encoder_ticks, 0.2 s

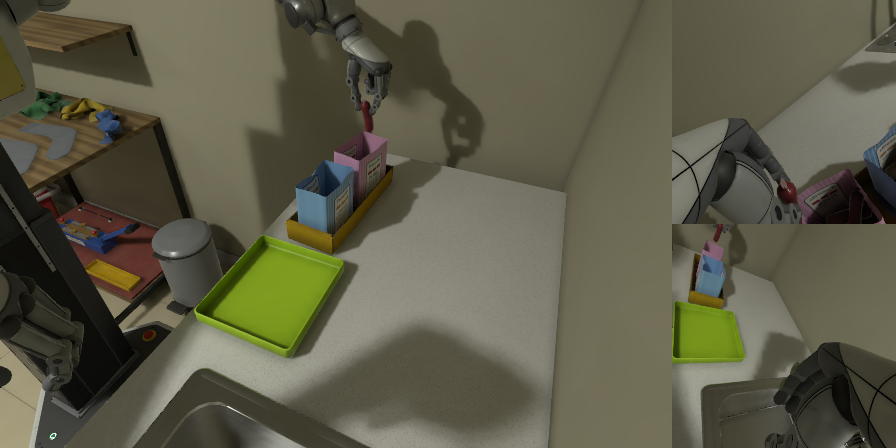R joints 35 61 -28 127 68 -73 14, 579 -238 271, 0 0 -100, 70 71 0, 31, tips 15 27 134, 25 74 136, 6 74 135, -11 75 132. L joints 42 91 -59 106 78 -35 26, 619 512 227, -1 -6 -100, -99 16 0, 8, tips 16 -33 134, 16 -68 136, 7 -47 77, -11 -44 68. Torso joints 917. Base. Camera 929 -298 607, -33 69 -64, 91 42 -1
2448,2744,1734,3491,2826,1217,2206,31,15,27,134,25,74,136,6,74,135,-11,75,132,2531,3087,1380,3251,2932,1654,2339,8,16,-33,134,16,-68,136,7,-47,77,-11,-44,68,917,0,0,2048

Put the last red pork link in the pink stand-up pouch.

2448,2744,1734,3491,2826,1217,2206,31,15,28,134,25,74,136,6,74,135,-11,74,131,2532,3086,1380,3250,2930,1653,2341,5,16,-35,133,16,-65,135,7,-47,77,-11,-44,68,917,0,0,2048
